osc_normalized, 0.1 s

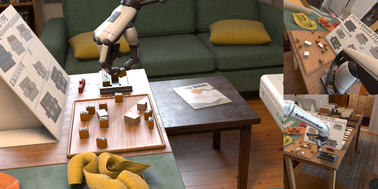R 601 -100 66, -8 -1 -100, 78 62 -7, 6, tips 25 47 155, 25 85 156, 9 64 89, -14 60 80, -31 60 72. Camera 503 997 474, 4 -91 -40, -100 -2 -5

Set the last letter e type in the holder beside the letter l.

[0.036, -0.063, -0.006, -0.006, 0.017, -0.164, 1.00, 0.000, 0.000, 0.000, 0.000, 0.000, 0.000, 0.000, 0.000, 0.000, 0.000, 0.000, 0.000, 0.000, 0.000, 0.000]
